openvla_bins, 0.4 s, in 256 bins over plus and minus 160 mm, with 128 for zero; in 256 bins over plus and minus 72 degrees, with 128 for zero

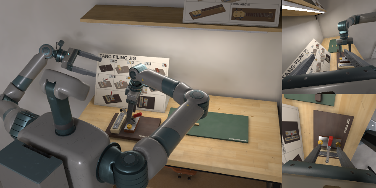R -51 104 1694, -15 79 60, -27 55 -79, 68. L -227 -140 1702, 96 28 9, -11 62 -78, 128. Base. Camera 1114, -6 -83 -55

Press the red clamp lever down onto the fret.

146 129 122 130 124 134 135 128 128 128 128 128 128 255 128 128 128
